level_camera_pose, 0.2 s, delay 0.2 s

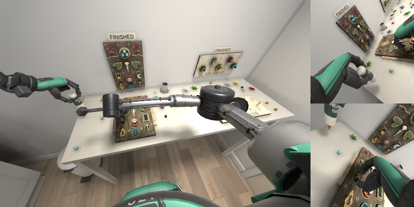R -172 437 317, 0 100 -1, -21 1 98, 25, tips 15 27 124, 24 67 125, 7 67 125, -10 40 66, -21 39 60. L -382 337 361, 8 98 16, -46 18 -87, 28, tips 15 -26 124, 24 -68 125, 6 -69 125, -10 -43 56, -22 -42 51. Base. Head -12 42. Camera 498, 1 72 69, 100 -1 0
R457609329500600499479501598025t500500500i500500500m500500500r500500500l500500500 L405584340508598516454518413028t500500500i500500500m500500500r500500500l500500500 B500500500 E500500

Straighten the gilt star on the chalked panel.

R457610330500600499477501597025m500500501 L405584340508598516454518413013t501491498i500504499m500503499l501501501 E500499
